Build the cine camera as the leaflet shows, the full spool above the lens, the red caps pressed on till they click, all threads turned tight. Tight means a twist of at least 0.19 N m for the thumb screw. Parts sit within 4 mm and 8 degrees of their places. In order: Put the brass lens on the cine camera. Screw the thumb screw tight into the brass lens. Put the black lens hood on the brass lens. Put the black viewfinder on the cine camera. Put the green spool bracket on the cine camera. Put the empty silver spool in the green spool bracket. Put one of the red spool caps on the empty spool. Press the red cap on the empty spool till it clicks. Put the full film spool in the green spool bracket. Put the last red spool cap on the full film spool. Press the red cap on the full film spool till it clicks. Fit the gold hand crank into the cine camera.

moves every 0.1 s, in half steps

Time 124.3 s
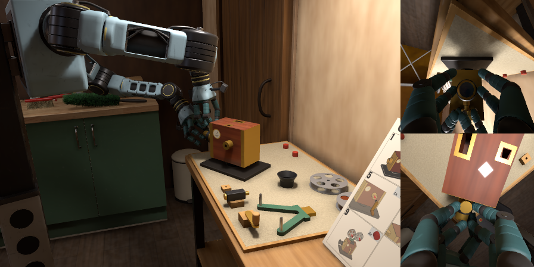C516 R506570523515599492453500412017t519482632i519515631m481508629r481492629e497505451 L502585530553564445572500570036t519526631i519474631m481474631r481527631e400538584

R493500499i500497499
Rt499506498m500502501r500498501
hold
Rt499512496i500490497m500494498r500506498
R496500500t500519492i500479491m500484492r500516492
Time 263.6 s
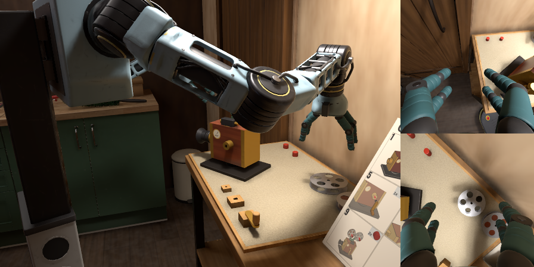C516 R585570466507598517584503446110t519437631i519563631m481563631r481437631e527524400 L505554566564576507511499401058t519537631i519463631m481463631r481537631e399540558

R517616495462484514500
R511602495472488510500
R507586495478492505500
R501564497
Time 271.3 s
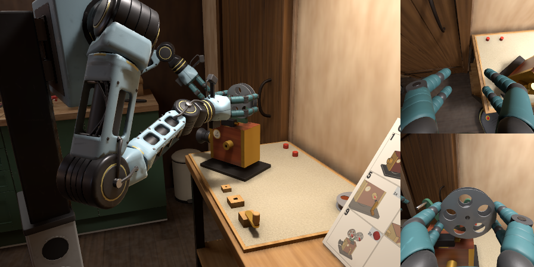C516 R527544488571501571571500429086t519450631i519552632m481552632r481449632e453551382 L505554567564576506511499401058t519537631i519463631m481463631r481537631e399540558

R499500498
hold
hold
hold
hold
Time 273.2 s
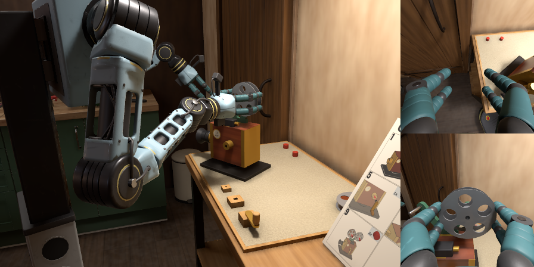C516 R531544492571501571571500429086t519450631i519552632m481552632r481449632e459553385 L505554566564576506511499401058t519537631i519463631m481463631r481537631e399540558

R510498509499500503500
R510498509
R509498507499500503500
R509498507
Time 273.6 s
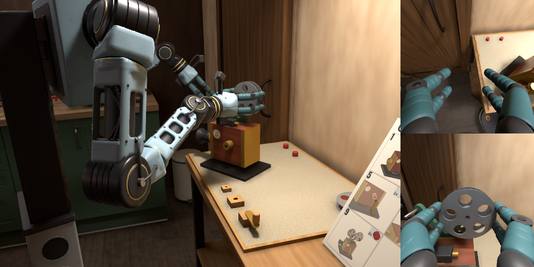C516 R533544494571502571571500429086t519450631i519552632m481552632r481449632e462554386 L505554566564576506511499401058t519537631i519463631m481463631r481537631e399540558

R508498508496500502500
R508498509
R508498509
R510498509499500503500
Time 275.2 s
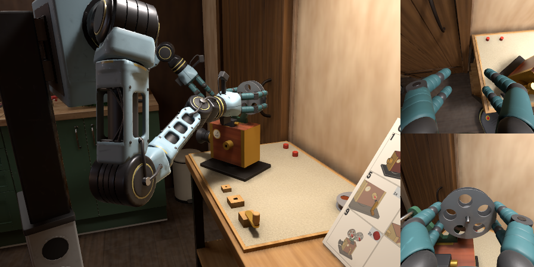C516 R535544496571501571571500429086t519450631i519552632m481552632r481449632e464555389 L505554566564576506511499401058t519537631i519463631m481463631r481537631e399540558

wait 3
Rt499509500i501487501m501487501r501512500
Rt500503500i500496500m500496500r500504500
Rt500499500i500501500m500501500r500499500
Rt500497500i500503500m500503500r500497500
Rt500495501i500505501m500505501r500495501
Rt500487500i500512500m500512500r500488500
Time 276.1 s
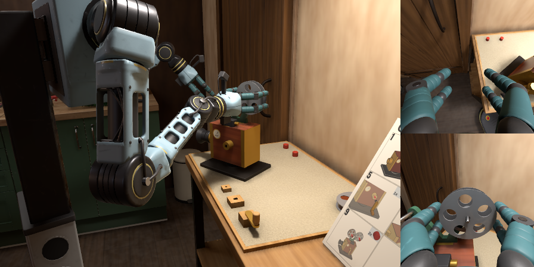C516 R535544496571501571571500429093t519447631i519555631m481555631r481446631e463555389 L505554566564576506511499401058t519537631i519463631m481463631r481537631e399540558

Rt500489500i500508500m500509500r500490500
R499500498t500493499m500505499r500493499
Rt500499500
hold
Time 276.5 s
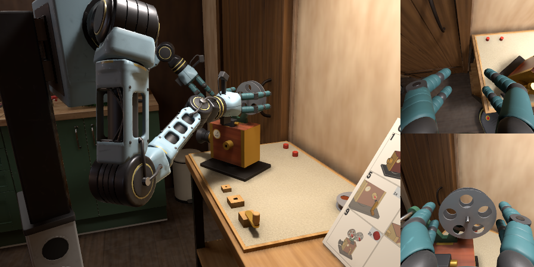C516 R535544496571501571571500429111t519437631i519563632m481563631r481437631e463555389 L505554566564576506511499401058t519537631i519463631m481463631r481537631e399540558

hold
R493498494e500498494
R488498488e493496490
R480498478e481490480
R472500470e468486475
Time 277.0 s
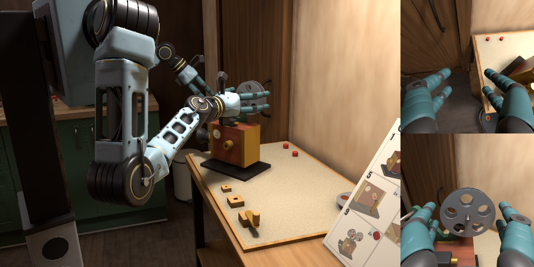C516 R534544495571501571571500429111t519437631i519563632m481563631r481437631e462555388 L505554566564576506511499401058t519537631i519463631m481463631r481537631e399540558

R466500466e458482472
R466500465e453482472
R470498469e458484477
R477500477e467486484
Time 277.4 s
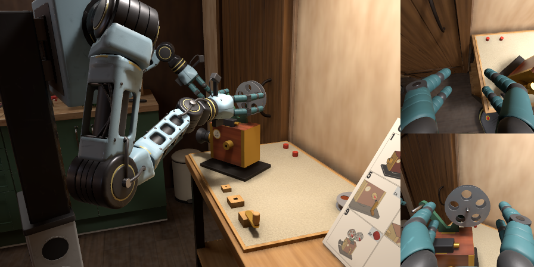C516 R529544490571501571571500429111t519437631i519563632m481563631r481437631e456552383 L505554566564576506511499401058t519537631i519463631m481463631r481537631e399540558

R486498487e479492491
Re490496496
hold
hold
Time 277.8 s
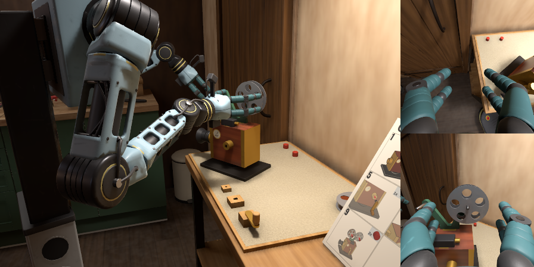C516 R527544488571501571571500429111t519437631i519563632m481563631r481437631e453551382 L505554566564576506511499401058t519537631i519463631m481463631r481537631e399540558

R505500485496504502500
R515500470493508505500
R531502446487512510500e542486456
R549508425481516517500e561480444
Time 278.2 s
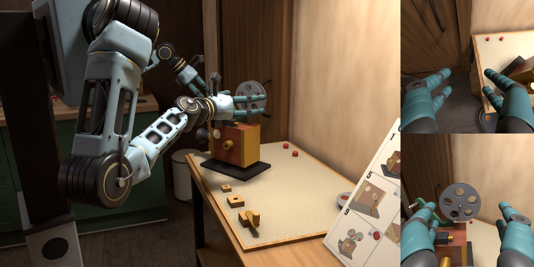C516 R530544483574506567568499426111t519437631i519563632m481563631r481437631e455550379 L505554567564576506511499401058t519537631i519463631m481463631r481537631e399540558

R566518409473520522500e580470433
R577526400466522527500e589462432
R580532397463518531500e597450433
R578534397462514533500e600440434
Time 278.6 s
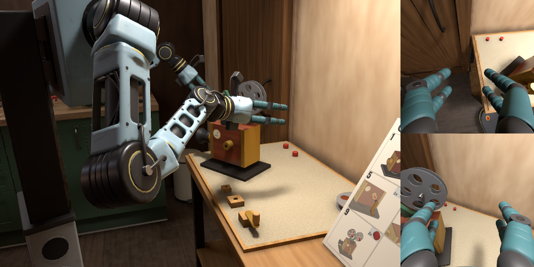C516 R543549468577528557561495421111t519437631i519563632m481563631r481437631e469544368 L505554566564576506511499401058t519537631i519463631m481463631r481537631e399540558

R573532402462508538500e605424434
R568526408463502540500e604408437
R559516419464494539500e601390442
R548508430469486539500
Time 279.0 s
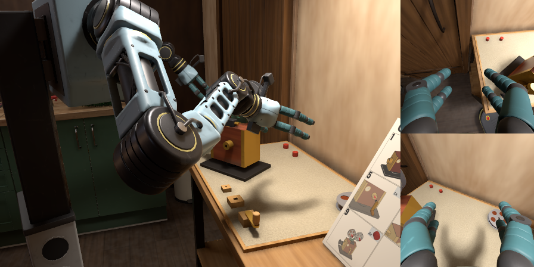C516 R554554453568554549562492422111t519437631i519563632m481563631r481437631e485531357 L505554566564576506511499401058t519537631i519463631m481463631r481537631e399540558

R538498445473478538500
R529492460478470535500
R522488475483466531500
R516490487489464526500
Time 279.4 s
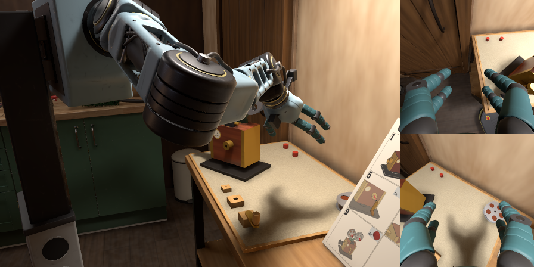C516 R558554447548572550575495434111t519437631i519563632m481563631r481437631e496512351 L505554566564576506511499401058t519537631i519463631m481463631r481537631e399540558

R512492497493470520500
R509496501497478514500
hold
R502500499499494503500
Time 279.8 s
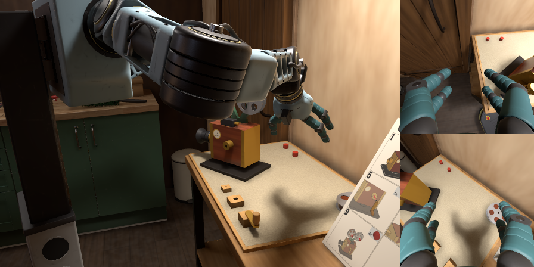C516 R560554447536576554583500444111t519437631i519563632m481563631r481437631e501505352 L505554566564576506511499401058t519537631i519463631m481463631r481537631e399540558

hold
R497498499
hold
hold
B500502496
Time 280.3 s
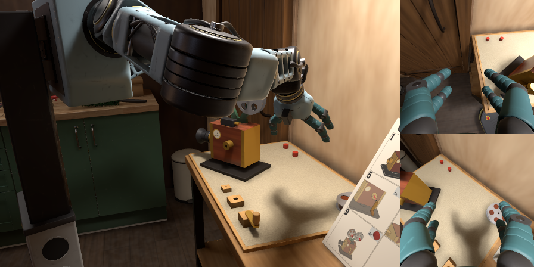C516 R560554447536576554583500444111t519437631i519563632m481563631r481437631e501504352 L505554566564576506511499401058t519537631i519463631m481463631r481537631e399540558

B501507483
B503515464
B506523447
B507528437
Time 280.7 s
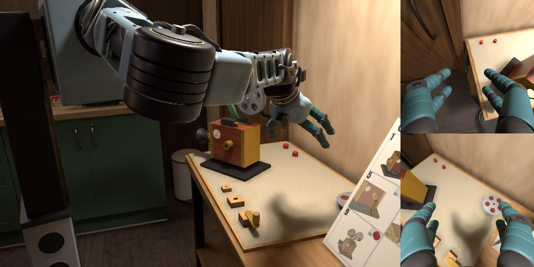C516 R556554438542576549576500435111t519437631i519563632m481563631r481437631e491504350 L516554562565576499500500400058t519537631i519463631m481463631r481537631e406540565

B507529433
B506528435
B506524444
B504518459
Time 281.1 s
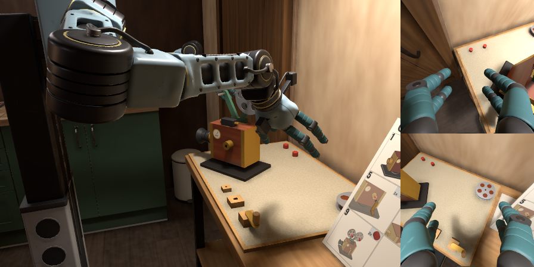C516 R549554427550576541564500423111t519437631i519563632m481563631r481437631e468504351 L530554556564576488482499402058t519537631i519463631m481463631r481537631e424540577

B502509478
hold
hold
hold
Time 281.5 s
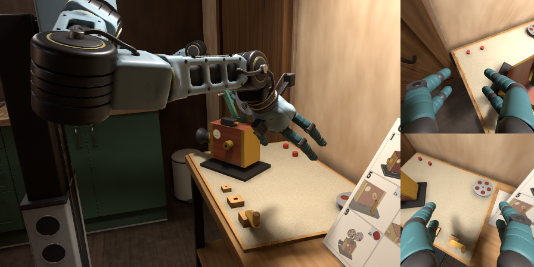C516 R548554425551576540562500422111t519437631i519563632m481563631r481437631e463504351 L532554555563576487480499402058t519537631i519463631m481463631r481537631e428540579

hold
hold
L495500504
L489500511
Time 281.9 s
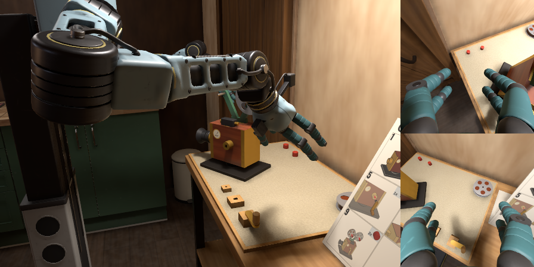C516 R548554425551576540562500422111t519437631i519563632m481563631r481437631e463504351 L532554555563576487480499402058t519537631i519463631m481463631r481537631e428540579

L479498522
L461498542
L444498563
L428500582
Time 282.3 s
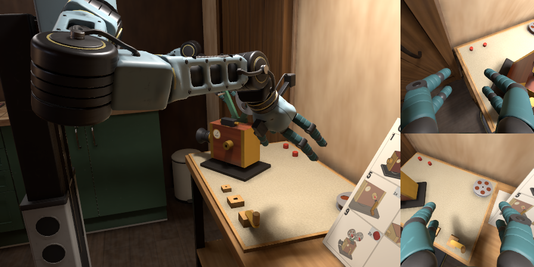C516 R548554424551576540562500422111t519437631i519563632m481563631r481437631e463504351 L526554562563576486480499402058t519537631i519463631m481463631r481537631e422538581

L420500594
L417500600
L413498602
L413498602
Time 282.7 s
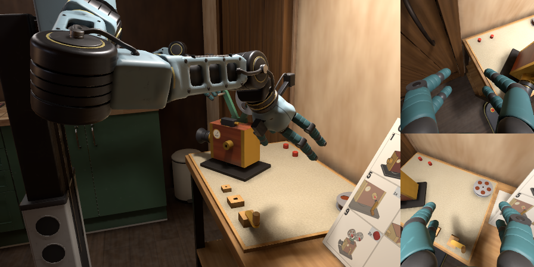C516 R548554425551576540562500422111t519437631i519563632m481563631r481437631e463504351 L513554577564576486480499402058t519537631i519463631m481463631r481537631e406533583

L411500603
L412500605
L412502605
L418500598
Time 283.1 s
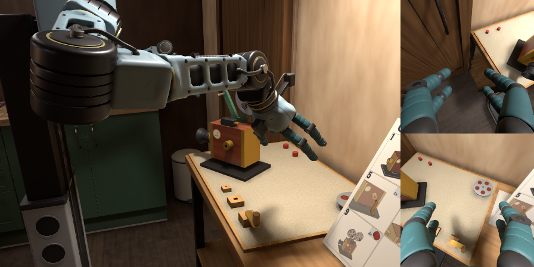C516 R548554425551576540562500422111t519437631i519563632m481563631r481437631e463504351 L499554594564576486480499402058t519537631i519463631m481463631r481537631e395533579

L424500588
L438500570
L455500552
L471502530
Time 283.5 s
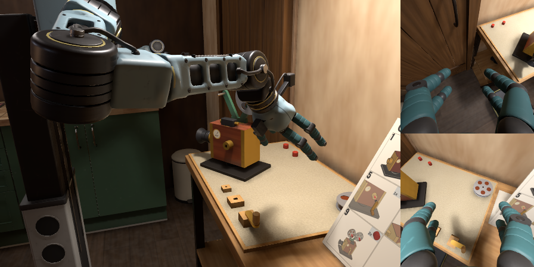C516 R548554425551576540562500422111t519437631i519563632m481563631r481437631e463504351 L490554605563576486480499402058t519537631i519463631m481463631r481537631e391533576

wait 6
L499498498
hold
hold
hold
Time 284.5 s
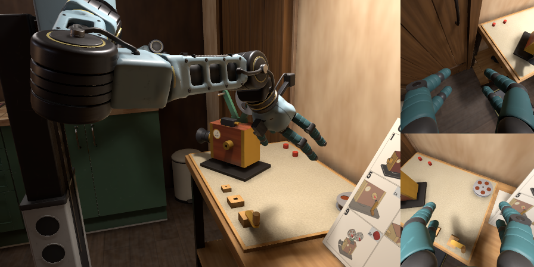C516 R548554425551576540562500422111t519437631i519563632m481563631r481437631e463504351 L489554606563576487480499402058t519537631i519463631m481463631r481537631e391533576

B500500499
B500500490
B500500474
B500501456
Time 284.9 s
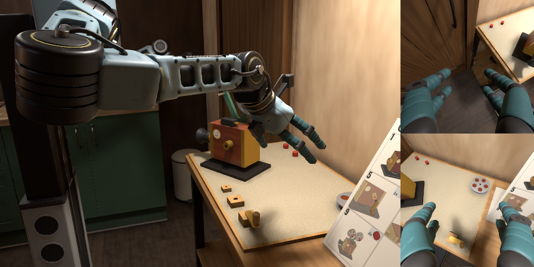C516 R545554419553576538558500419111t519437631i519563632m481563631r481437631e460504350 L495554602563576484475499403058t519537631i519463631m481463631r481537631e394533577

B500501442
B499502434
B499502432
B499502437
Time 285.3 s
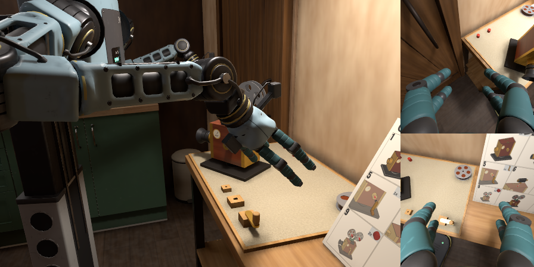C516 R533554397559576527543500410111t519437631i519563632m481563631r481437631e437504345 L518554586558576472458499409058t519537631i519463631m481463631r481537631e413533580

B500501447
B500500463
B500500481
hold
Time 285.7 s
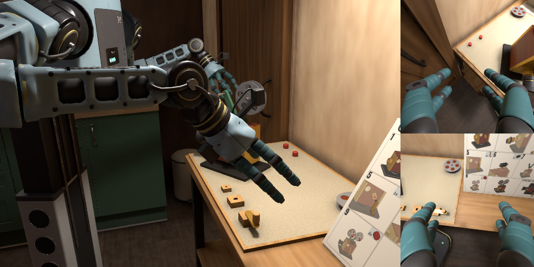C516 R526554386561576522534500406111t519437631i519563632m481563631r481437631e423504344 L528554577556576467450499414058t519537631i519463631m481463631r481537631e425533580

hold
L496500502
hold
hold
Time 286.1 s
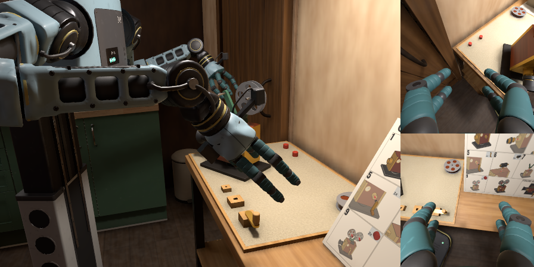C516 R526554387561576522534500406111t519437631i519563632m481563631r481437631e423504344 L528554577556576467450499413058t519537631i519463631m481463631r481537631e425533580

L505504487t500496500i500504500m500504500r500497500
L514510472t500495500r500496500
L529522446500502500500t500492499i500513498m500513499r500487498
L542532424t500496500i500504500m500504500r500496500
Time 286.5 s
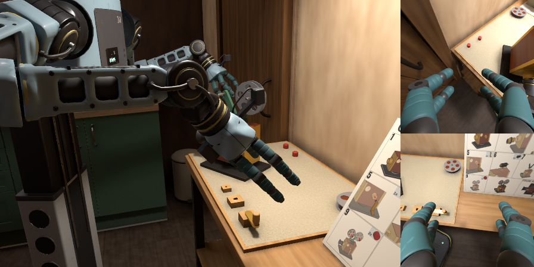C516 R526554387561576522534500406111t519437631i519563632m481563631r481437631e423504344 L531556572555577467450499414045t519531631i519470631m481469631r481530631e426533580

L554542401500504500500t500495500i500505500m500505500r500495500
L562546389t500498500
L572550389501504497500t500488497i500519495m500519495r500481495
L581552398t500497500i500502500m500503500r500497500
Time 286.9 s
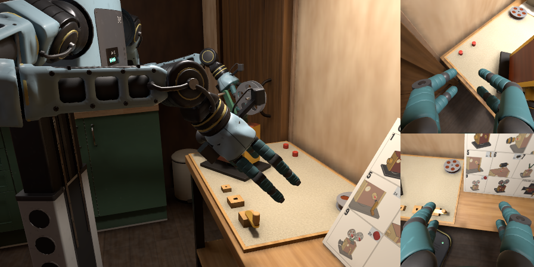C516 R526554387561576522534500406111t519437631i519563632m481563631r481437631e423504344 L541564555555577467448500414029t519524630i519478630m481478630r481522630e434534581

L596552418501504497500t500490498i500515496m500515496r500485496
L610552436t500504502i500493502m500494502r500507502
L622552455
L630552469
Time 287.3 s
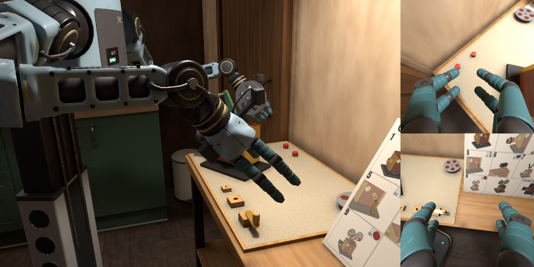C516 R526554387561576522534500406111t519437631i519563632m481563631r481437631e423504344 L559573546554577466447500415032t519525631i519477630m481477630r481523631e451538577

L624554476
L611556481500502500500
L583556485
L556554489
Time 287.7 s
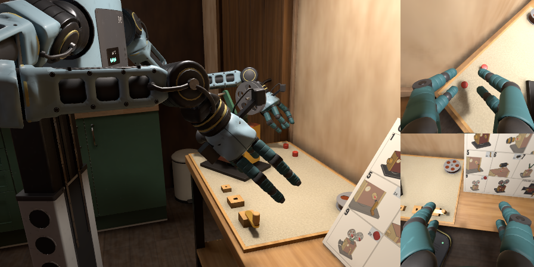C516 R526554387561576522534500406111t519437631i519563632m481563631r481437631e423504344 L575581543554577465446499416036t519526631i519474631m481475631r481526631e469539567

L530546494501500497500
L512536497
hold
L498510501
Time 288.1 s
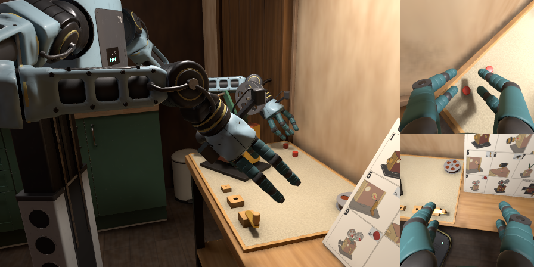C516 R526554387561576522534500406111t519437631i519563632m481563631r481437631e422504344 L579588542554577465446500416036t519526631i519474631m481475631r481526631e473540563

hold
hold
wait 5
L498504501
L498510501
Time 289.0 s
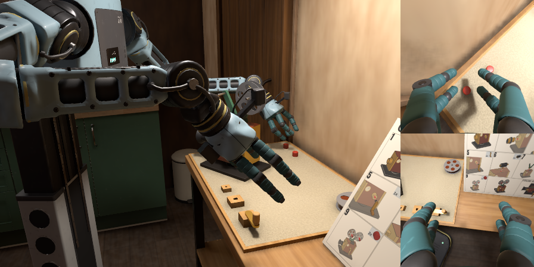C516 R526554387561576522534500406111t519437631i519563632m481563631r481437631e423504344 L579588542554577465446500416036t519526631i519474631m481475631r481526631e473540563

L496520502
L494526502
L495530504
L496528502
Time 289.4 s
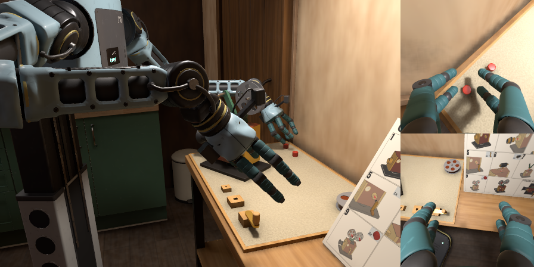C516 R526554387561576522534500406111t519437631i519563632m481563631r481437631e423504344 L579592542554576465446500416036t519526631i519474631m481475631r481526631e473541562

L498526501
L498522501
L498516501
L498510501
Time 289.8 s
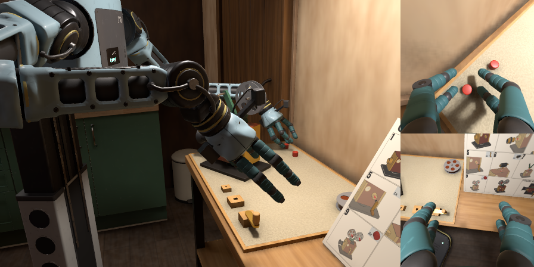C516 R526554387561576522534500406111t519437631i519563632m481563631r481437631e423504344 L579596542554576465446500416036t519526631i519474631m481475631r481526631e473541560

L496506502
hold
hold
hold
hold
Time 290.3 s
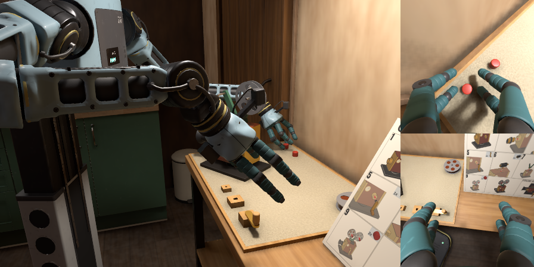C516 R526554387561576522534500406111t519437631i519563632m481563631r481437631e423504344 L579597543554576465446500416036t519526631i519474631m481475631r481526631e473542560

Lm500507502r500492501
Lm500512499r500488499
Lm500513498r500487498
Lm500514496r500486497
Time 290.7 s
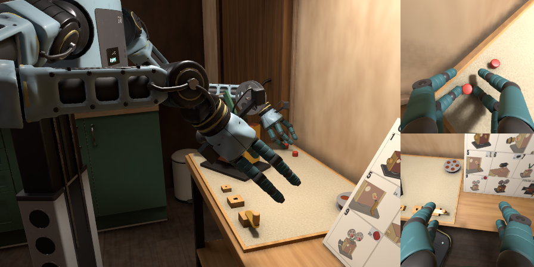C516 R526554387561576522534500406111t519437631i519563632m481563631r481437631e423504344 L579597543554576465446500416036t519526631i519474631m481484631r481517631e473542560

Lm500513496r500487496
Lm500514495r500486495
Lm500514495r500486495
hold
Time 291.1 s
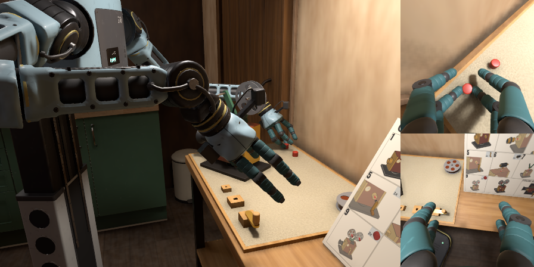C516 R526554387561576522534500406111t519437631i519563632m481563631r481437631e423504344 L579597543554576465446500416036t519526631i519474631m481485631r481516631e473542560

hold
L500490500
L500478500
L499454498501498497500
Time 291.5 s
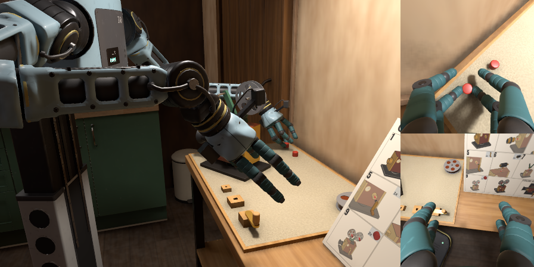C516 R526554387561576522534500406111t519437631i519563632m481563631r481437631e423504344 L579595543554577465446500416036t519526631i519474631m481485631r481516631e473541560

L497430497502496495500
L492404492505494487500
L486384488507492480500
L483368485510488472500
